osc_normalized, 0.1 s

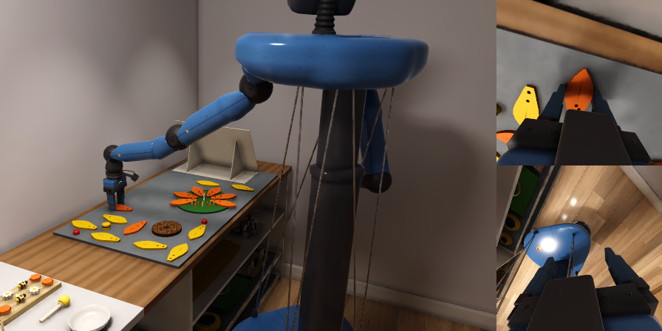R 240 -215 768, 0 0 -100, 0 -100 0, 94. L 497 643 777, 0 0 -100, 74 -67 0, 52. Base. Camera -1228 828 1527, 86 -39 -32, -40 -91 4

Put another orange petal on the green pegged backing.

[0.000, 0.000, 0.000, 0.000, 0.000, 0.000, -1.00, 0.000, 0.000, 0.000, 0.000, 0.000, 0.000, 0.14, 0.000, 0.000, 0.000]
